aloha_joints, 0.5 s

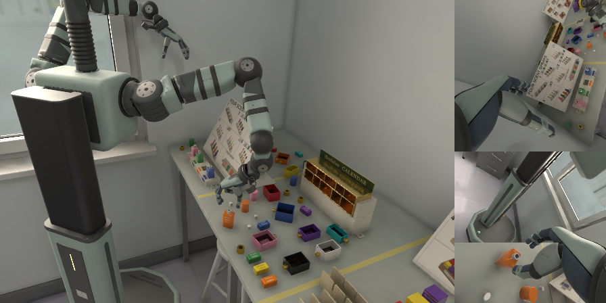R joints 124 52 -73 110 -59 -39 -151, 96 -460 98, -1 -1 -100, 5 100 -1, 49, tips 13 9 105, 20 70 106, 6 70 106, -8 34 55. L joints 153 -6 18 74 -42 -48 -15, 491 -58 474, -1 0 -100, -30 95 0, 81, tips 13 10 103, 18 -89 104, 3 -89 105, -11 -90 102. Torso joints 812. Base. Camera -671 -727 708, 84 30 -46, 35 -94 2
[2.673, -0.097, 0.311, 1.288, -0.733, -0.837, -0.269, 1.00, 0.013, 0.010, 0.103, 0.018, -0.089, 0.104, 0.003, -0.089, 0.105, -0.011, -0.090, 0.102, 2.156, 0.908, -1.275, 1.914, -1.024, -0.679, -2.643, 0.60, 0.013, 0.009, 0.105, 0.020, 0.070, 0.106, 0.006, 0.070, 0.106, -0.008, 0.034, 0.055, 0.812, 0.000, 0.000, 0.000]

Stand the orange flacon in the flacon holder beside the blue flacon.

[2.673, -0.097, 0.311, 1.289, -0.733, -0.837, -0.269, 1.00, 0.013, 0.010, 0.103, 0.018, -0.089, 0.104, 0.003, -0.089, 0.105, -0.011, -0.090, 0.102, 2.093, 0.988, -1.140, 1.855, -0.945, -0.636, -2.641, 0.61, 0.013, 0.009, 0.105, 0.020, 0.070, 0.106, 0.006, 0.070, 0.106, -0.008, 0.034, 0.055, 0.812, 0.000, 0.000, 0.000]
